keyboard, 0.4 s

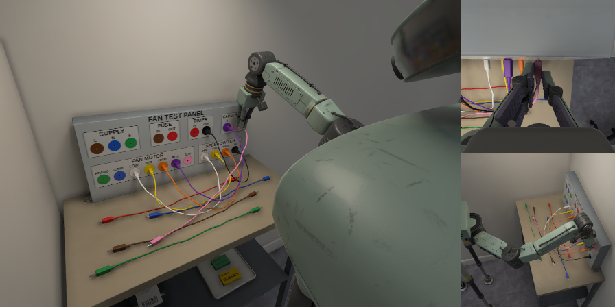R 65 320 882, -17 95 26, 84 0 54, 12. Base. Camera 529, 3 46 89, 100 -7 0

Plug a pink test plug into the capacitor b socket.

> a2 f1 w2 i1 j1 x12
